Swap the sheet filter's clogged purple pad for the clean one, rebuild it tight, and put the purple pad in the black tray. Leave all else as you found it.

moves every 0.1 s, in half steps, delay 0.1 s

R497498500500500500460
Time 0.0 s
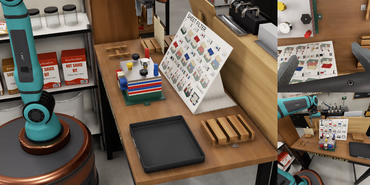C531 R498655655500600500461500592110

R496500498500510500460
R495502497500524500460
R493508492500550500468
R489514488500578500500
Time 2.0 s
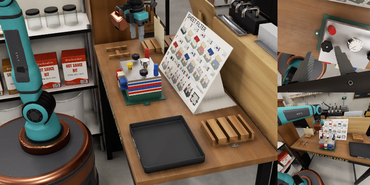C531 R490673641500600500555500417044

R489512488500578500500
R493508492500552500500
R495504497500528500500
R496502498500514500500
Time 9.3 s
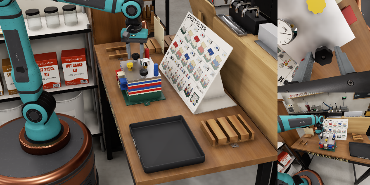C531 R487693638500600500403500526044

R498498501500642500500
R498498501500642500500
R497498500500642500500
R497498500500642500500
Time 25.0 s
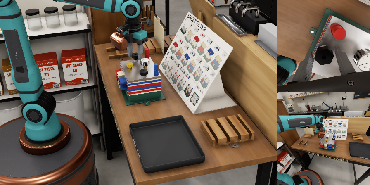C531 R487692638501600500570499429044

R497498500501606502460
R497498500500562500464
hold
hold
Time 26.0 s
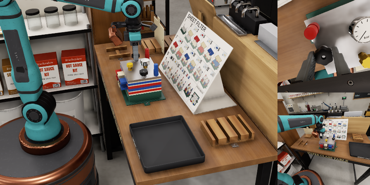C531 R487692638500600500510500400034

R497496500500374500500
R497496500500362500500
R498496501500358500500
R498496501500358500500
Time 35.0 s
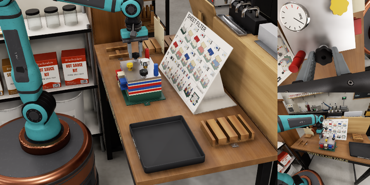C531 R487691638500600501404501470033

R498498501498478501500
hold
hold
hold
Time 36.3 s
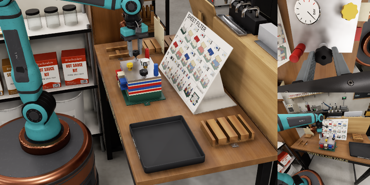C531 R487688638500600500410500455033

R497490500
hold
hold
hold
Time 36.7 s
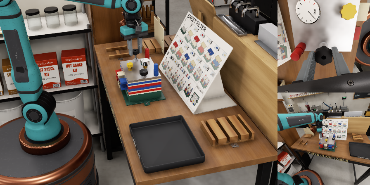C531 R487687638500600500410500455033

R492482509500508500500
R483470523502518499500
R465470552500540497500
R447480579500560500500
R434492600500576500500
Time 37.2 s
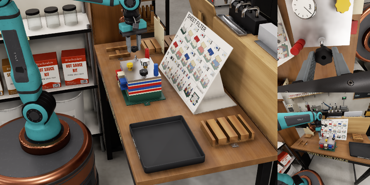C531 R485684641500600500407500464033

R429502607500582500500
R432526602502578499500
R442554588503570500500
R459586562503548500500
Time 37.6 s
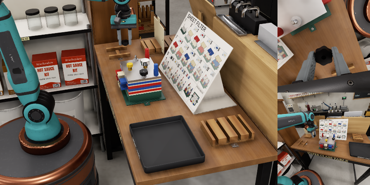C531 R475684657500600499400500507033

R476610537503528500500
R488618516
R494612505
R496590501
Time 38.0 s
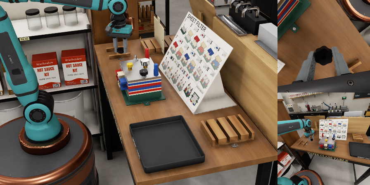C531 R470700665500600500404500528033

R497568500
R497548500
R497538500
R499532498
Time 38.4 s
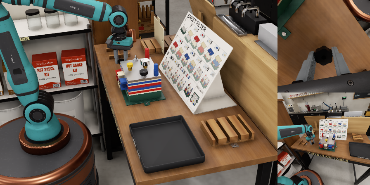C531 R469714666500600500404500529033

R497530500
R497530500
R500528500
R500520500
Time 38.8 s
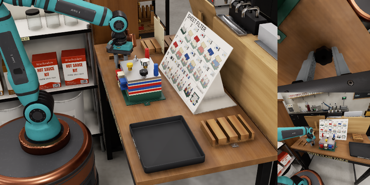C531 R469719666500600500404500529033

R499510498500502500513
hold
R497500500
hold
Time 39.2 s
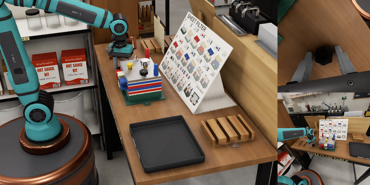C531 R469722665500600500404500529046

hold
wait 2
R499474498
R499448498500502500497
R500412500500512500500
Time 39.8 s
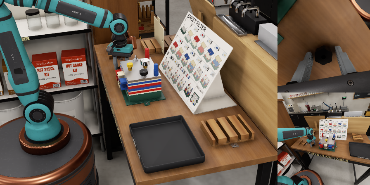C531 R469721666500600500405500530046

R498388501500526500500
R498370501500538500500
R499362498500550500500
R501364492500566500500
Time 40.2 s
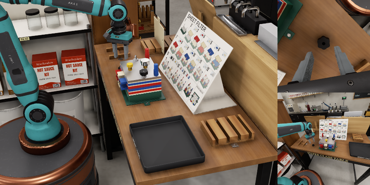C531 R469703666500600500410500543043

R504372480500582500500
R512398463500602500500
R519428446500618500500
R526460432500628500500
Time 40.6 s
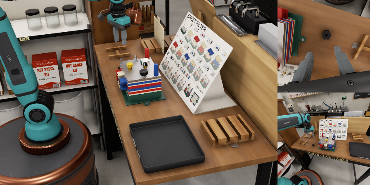C531 R471683662501600500440500580043

R528480425501632502500
R528492422500634500500
R529498421498636501500
R531500420498636501500
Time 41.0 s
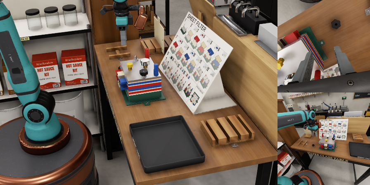C531 R476680650500600501511499599043

R531500420498634501500
R531500420498634501500
R529500421498634501500
R529498421499634498500
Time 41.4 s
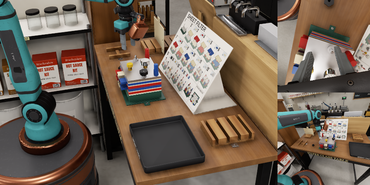C531 R481680637500600501577500563043

R529500421499634498500
R529500421500634500500
R529498421498634501500
R531498420498634501500
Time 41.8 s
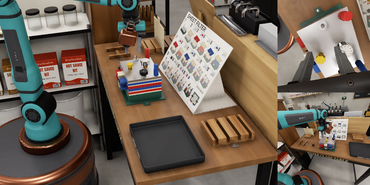C531 R486680625501600501600499492043

R529498421498634501500
R529500421500634500500
R528502422500634500500
R526512429500634500500
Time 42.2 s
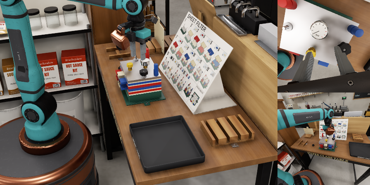C531 R491680611500600500566500425043

R523524438500630500500
R514542456500612500500
R509554474500586500500
R502556487500554500500
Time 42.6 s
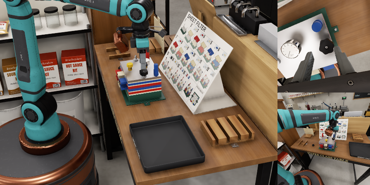C531 R495685602500600500502500400043

R499550496
R499532498
R498516501
hold
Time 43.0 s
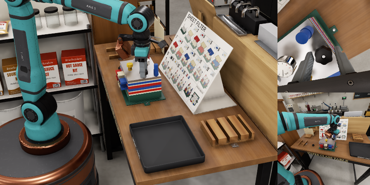C531 R496693601500600500484500401043

hold
hold
R497496500500500500460
R497496500500500500460
R496498501500500500465
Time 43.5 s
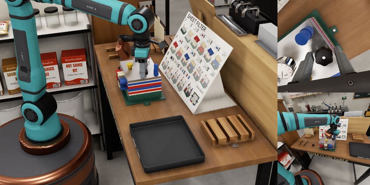C531 R496693601500600500484500401035

hold
R496498501500492500500
R497498503500454500500
R498496501499410498500
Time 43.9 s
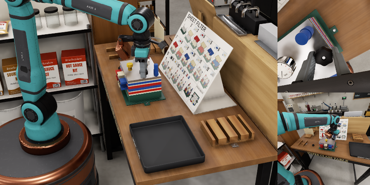C531 R496693601500600500487500401034

R497496500499378498500
R497496500499364498500
R497496500499358498500
R497496500499358498500
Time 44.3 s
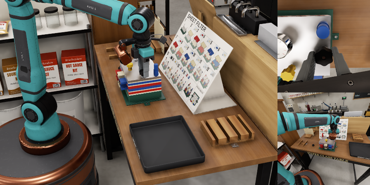C531 R496693601500600500551500414034

R497496500499356498500
R497496500499358498500
R497496500499356498500
R497496500499358498500
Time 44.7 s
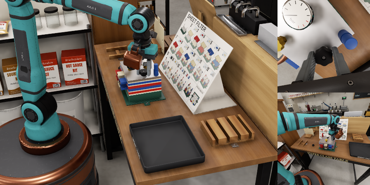C531 R496693601500600500598501478034

R498496501499358498500
R498496501500358497500
R498496501500356497500
R498496501500356497500
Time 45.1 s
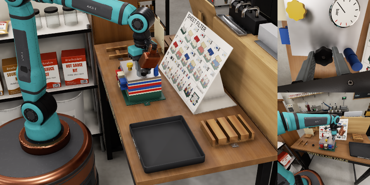C531 R496693601499600500583501556034

R498496501500358497500
R498496501500358497500
R498496501502358499500
R498496501502356499500
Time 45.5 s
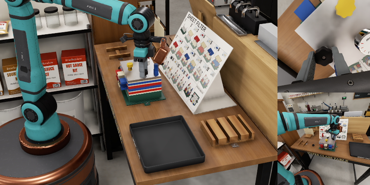C531 R496693601500600500516500599034

R498496501502356499500
R498496501502358499500
R498496501502358499500
R498496501502358499500
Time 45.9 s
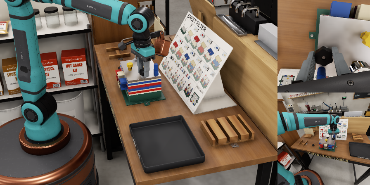C531 R496693601500600499439500579034

R498496501500358500500
R498496501500358500500
R498496501500356500500
R498496501500356500500
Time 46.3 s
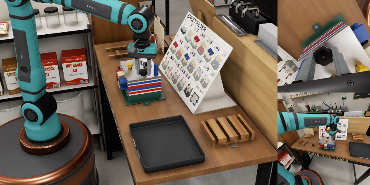C531 R496693601500600500400500510034

R498496501500356500500
R498496501500358500500
R497496503500378500510
R497496503500420500500
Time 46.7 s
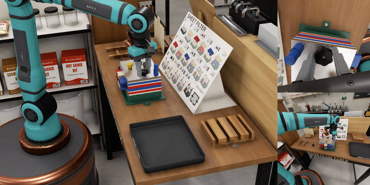C531 R496693601500600500425500434036

hold
hold
R497498500500518500500
R497498500500564500500
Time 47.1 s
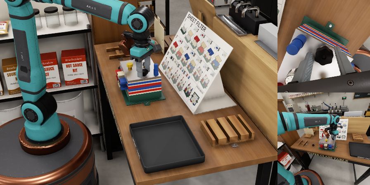C531 R496693601500600500443500418044

R497498500500604500500
R498496501500630500500
R498496501500640500500
R498496501500642500500
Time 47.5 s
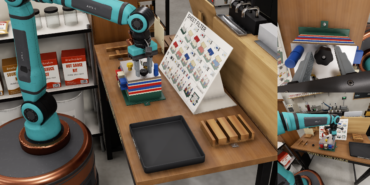C531 R496693601500600500408500461044

R497498500500642500500
R497498500500642500500
R497498500500642500500
R497498503500642500500
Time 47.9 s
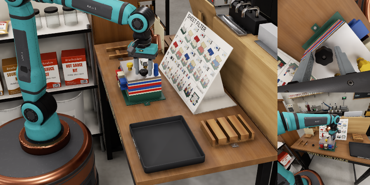C531 R496693601500600500409500540044

R497498503499644498500
R497498503499644498500
R498496501499644498500
R498496501502642499500
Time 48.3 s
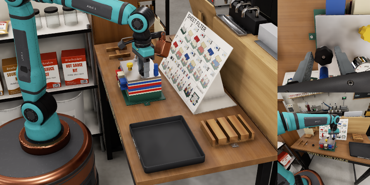C531 R496693601500600500467500594044

R498496501502642499500
R497498500500642500500
R497498500500642500500
R497498500500642500500
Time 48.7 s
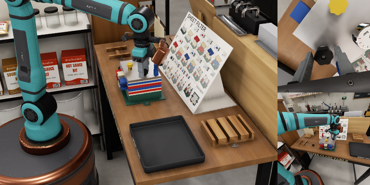C531 R496693601500600500546500589044

R497498503500642500500
R497498503500642500500
R498498501500644500500
R498496501500644500500
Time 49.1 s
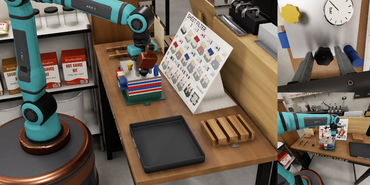C531 R496693601500600500596499527044

R498496501500644500500
R498496501501642502500
R497498500501642502500
R497498500501642502500
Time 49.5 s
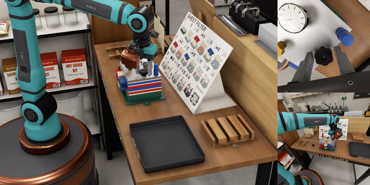C531 R496693601500600500586500448044

R497498500500642500500
R498498501500642500500
R498498501500640500460
R498498501500606500460
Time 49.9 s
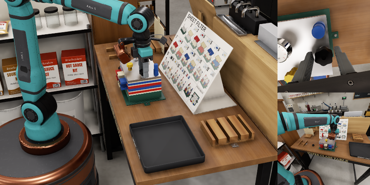C531 R496693601500600500521500402044

R498498501500562500461
hold
hold
hold
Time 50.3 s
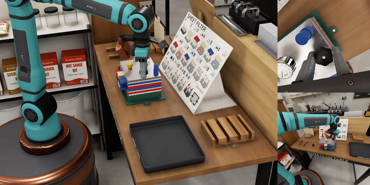C531 R496693601500600500485500401034

hold
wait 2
R498496501500456500500
R498496501500410500500
R498496501500374500500
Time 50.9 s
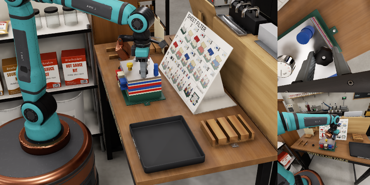C531 R496693601500600500495500400034

R498496501500360500500
R498496501500356500500
R497496500500356500500
R497496500500356500500
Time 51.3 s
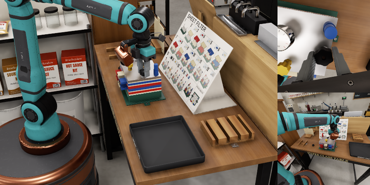C531 R496693601500600500567500425034

R497496500500356500500
R498496501500356500500
R498496501500356500500
R498496501499356498500
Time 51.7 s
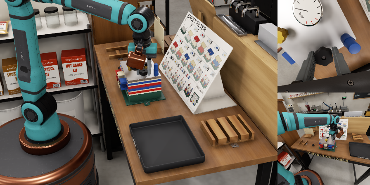C531 R496693601500600500600500497034

R498496501499354498500
R500496500499354498500
R500496500499354498500
R500496500499356498500
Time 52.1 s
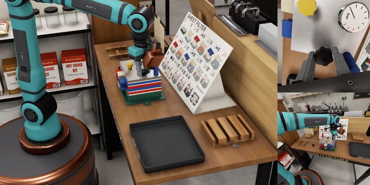C531 R496693601500600500570500571034

R500496500499356498500
R500496500499356498500
R500496500499356498500
R500496500499356498500
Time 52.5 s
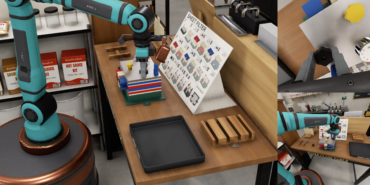C531 R496693601500600500497500600034

R500496500500356497500
R498496501500356497500
R500496503500354497500
R500496503500354497500
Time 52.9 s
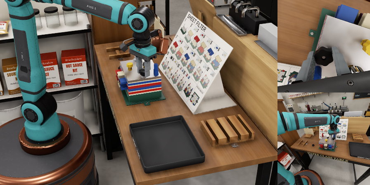C531 R496693601500600500425500566034

R500496503500354497500
R500496503502356499500
R498496501502356499500
R498496501502356499500
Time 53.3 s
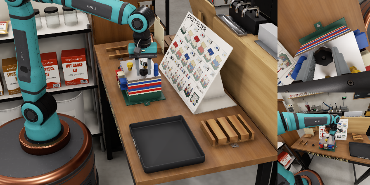C531 R496693601500600500400500490034

R498496501502356499500
R498496501502376499510
R498496501502420499500
hold
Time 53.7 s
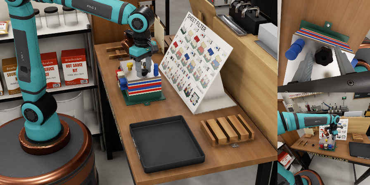C531 R496693601500600500435500424044

R497496503
R497496503500518500500
R497496503500562500500
R498498501500604500500
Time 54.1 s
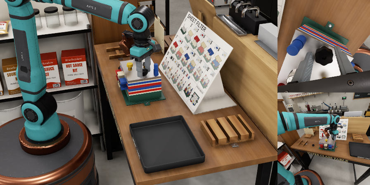C531 R496692601500600500438500421044

R497498500500630500500
R497498500500638500500
R497498500500642500500
R498498501500642500500
